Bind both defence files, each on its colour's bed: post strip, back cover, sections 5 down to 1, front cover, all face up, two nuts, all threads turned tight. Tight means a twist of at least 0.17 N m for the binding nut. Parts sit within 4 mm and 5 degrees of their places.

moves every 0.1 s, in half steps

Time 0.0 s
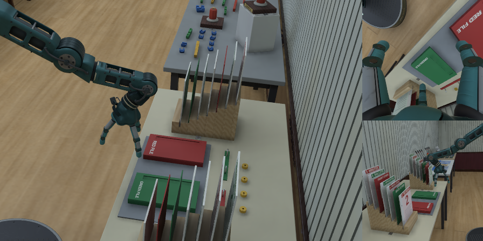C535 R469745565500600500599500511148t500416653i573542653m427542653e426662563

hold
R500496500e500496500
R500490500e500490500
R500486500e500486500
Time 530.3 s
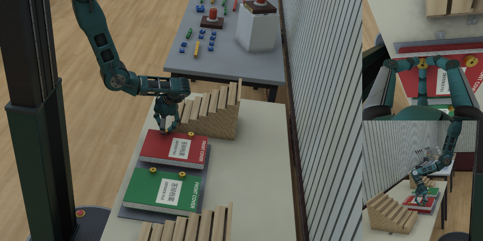C535 R502771622500600500572500430017t500484650i514508650m484509651e457691588

R499500496500542500500t500522487m531481475
R499500496500542500500
R497500497500544500500i473484479
R496500501500544500500t500525486m530482477
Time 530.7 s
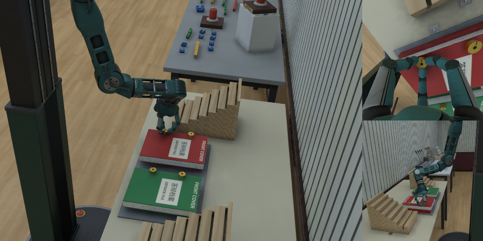C535 R502771621500600500548500412017t500481651i513508650m487508650e453693585

R499500503500540500500
R500502504500526500500t500526485i473484480m528483478
hold
Ri470482478m528483478
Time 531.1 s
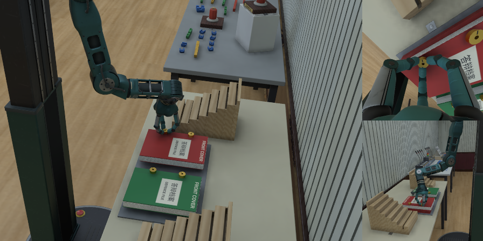C535 R502771621499600500535500406017t500483650i516509650m487508650e449693584

hold
Rt500518490i476485484m522486484
Rt500506497i491495496m508495496
Rt500499500i500500501m499500500
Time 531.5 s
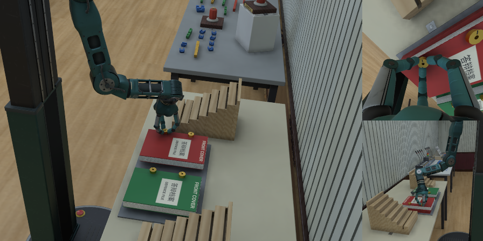C535 R502771621499600500535500406018t500483650i516509651m486508650e449693584

Rt500499500i501500500
Rt500499500i501501500m499501500
R502502499t500498500i502501500m499501500
Rt500497500i503502500m499501500
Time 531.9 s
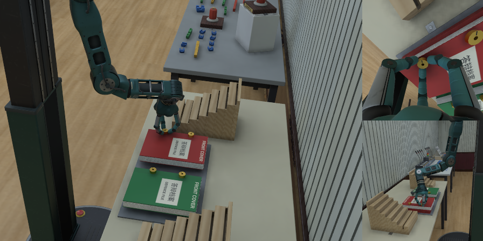C535 R502771621499600500534500406024t500480651i518510651m483510651e449693584

Ri502501500m499501499
hold
Rt500500499
hold
Rt500498501i502501501m497502502
Rt500497502m496502502
Rt500496502i503502501m496502502
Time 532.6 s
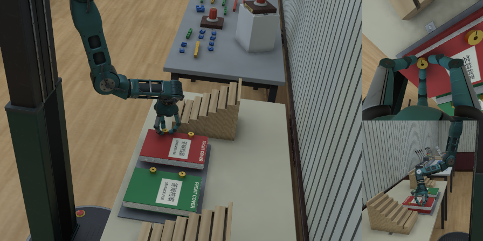C535 R502772621500600500534500406030t500477651i520512652m481511651e449693584

Rm497502501
R500496500t500496501i503502501m496502501
R500476500t500491500i508504500m492505500
R500452500t500488500i511506500m489506500
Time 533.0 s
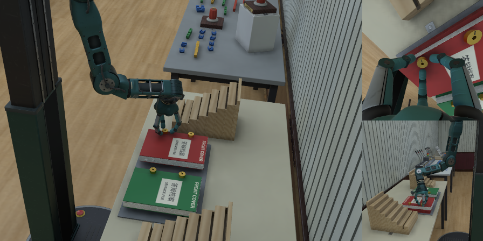C535 R502770621500600500534500406039t500472653i524514652m476514652e449694584

R494422500t500490500
R486402503
R478394504
R475396503
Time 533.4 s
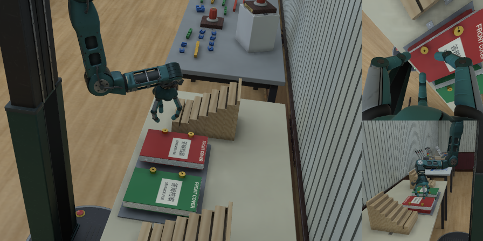C535 R500751622500600500534500406059t500462652i533519652m467519652e444694582

R477414502
R482438503
R490466502
hold
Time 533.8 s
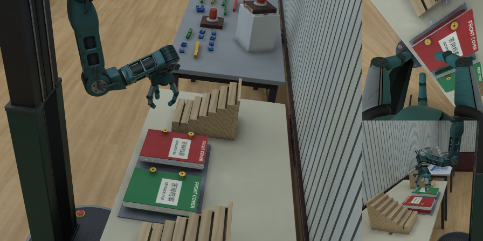C535 R496737622500600500534500406060t500462652i533519652m467519652e442694582

R500498500500500500500
hold
hold
hold
